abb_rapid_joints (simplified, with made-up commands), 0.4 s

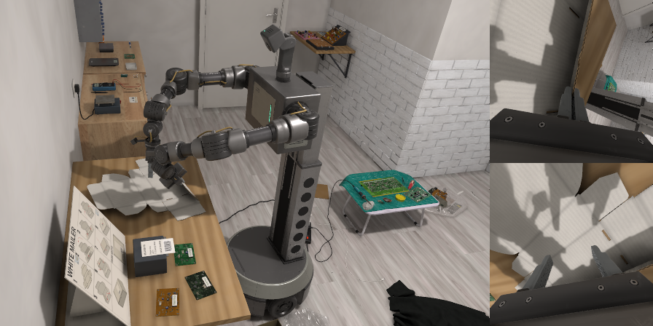R joints 91 9 -106 70 -66 5 -9, 625 -75 71, 10 14 -99, -31 -94 -16, 74. L joints 87 5 -117 62 -50 50 83, 510 7 45, -49 -46 -74, -79 -12 60, 3. Torso joints 742. Base. Camera 927 1505 1139, -37 -76 -53, -92 39 8
T_ROB_R: MoveAbsJ [90.9,9.1,-105.5,69.6,-66.1,4.7,-9.4], v10, fine, tool0;
T_ROB_R: g_MoveTo 74.0;
T_ROB_L: MoveAbsJ [86.6,5.3,-117.3,62.2,-50.3,50.1,83.4], v10, fine, tool0;
T_ROB_L: g_MoveTo 2.5;
Set_torso [742.0];
Set_base [0.0,0.0,0.0];

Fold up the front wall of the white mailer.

T_ROB_R: MoveAbsJ [88.8,17.9,-96.0,82.7,-70.3,-1.1,28.8], v150, fine, tool0;
T_ROB_R: g_MoveTo 70.0;
T_ROB_L: MoveAbsJ [85.3,1.9,-120.9,54.3,-50.9,58.5,81.3], v80, fine, tool0;
T_ROB_L: g_MoveTo 0.0;
